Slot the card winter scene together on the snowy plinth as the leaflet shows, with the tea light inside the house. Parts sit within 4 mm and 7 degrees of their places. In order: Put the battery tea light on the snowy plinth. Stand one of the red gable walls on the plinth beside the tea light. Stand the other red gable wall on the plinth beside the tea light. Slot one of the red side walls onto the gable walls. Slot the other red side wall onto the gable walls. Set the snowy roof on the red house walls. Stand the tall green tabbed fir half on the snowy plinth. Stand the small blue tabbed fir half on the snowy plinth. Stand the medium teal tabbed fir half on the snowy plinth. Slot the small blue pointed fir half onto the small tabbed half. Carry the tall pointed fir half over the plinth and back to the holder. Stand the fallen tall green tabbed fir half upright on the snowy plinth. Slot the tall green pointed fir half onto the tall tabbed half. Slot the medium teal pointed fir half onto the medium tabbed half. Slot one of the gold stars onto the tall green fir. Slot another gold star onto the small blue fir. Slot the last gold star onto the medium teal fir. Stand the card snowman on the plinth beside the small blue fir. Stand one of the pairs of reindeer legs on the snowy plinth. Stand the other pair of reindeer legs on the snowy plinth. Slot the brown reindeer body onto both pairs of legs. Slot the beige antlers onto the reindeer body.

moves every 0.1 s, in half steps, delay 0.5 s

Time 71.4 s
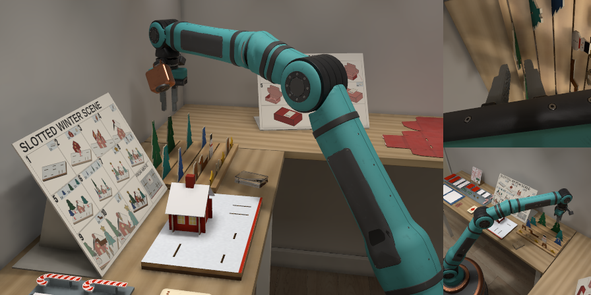C520 R461596620500600500598500480023

R502544496
R502522496
hold
R501498498502500501478
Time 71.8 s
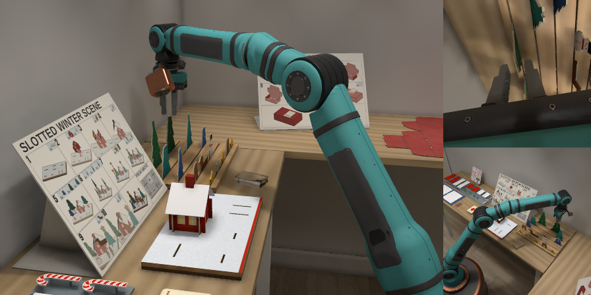C520 R461601620500600500598500480023

hold
hold
hold
hold
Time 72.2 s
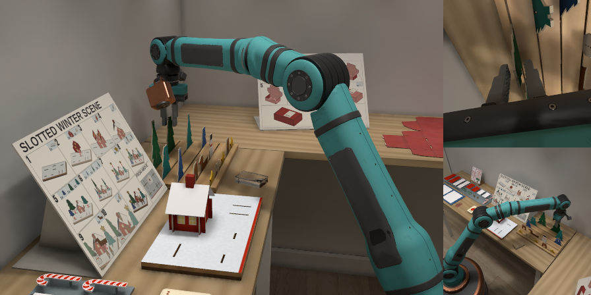C520 R461608620500600500598500479023

hold
R500468496
R501436494
R503398481500500500500
R505378466
R505378439
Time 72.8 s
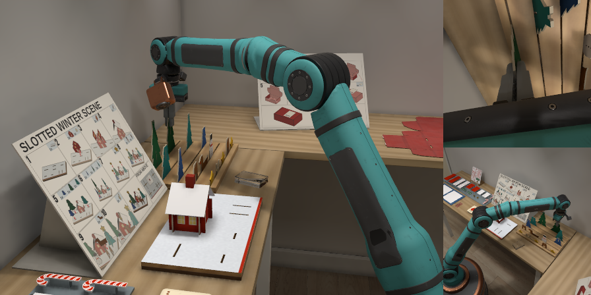C520 R461608620499600500598501479003

R508386413
R511406390
R513422375
R513442366499500497500
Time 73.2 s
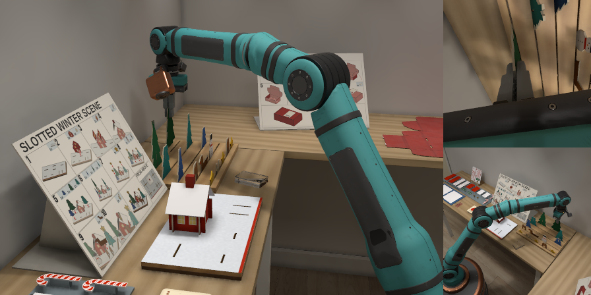C520 R461598618499600500598501479003

R514454360
R514466355
R515472354
R517478355
